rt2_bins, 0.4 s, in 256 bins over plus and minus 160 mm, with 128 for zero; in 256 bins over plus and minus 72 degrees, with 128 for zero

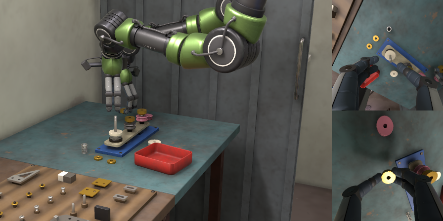R 649 -147 58, -16 5 -99, -95 28 17, 19, tips 0 -19 144, 12 17 144, -12 18 145. L 570 74 149, 0 0 -100, 52 -85 0, 40, tips 0 29 145, 12 -28 147, -12 -28 147. Base. Camera -99 1277 560, 37 -88 -30, -92 -39 2

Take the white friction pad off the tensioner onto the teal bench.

0 128 128 128 128 128 128 248 128 128 128 128 128 128 128 128 128 127 121 122 128 128 128 173 128 128 128 128 128 128 128 128 128 128 128 128
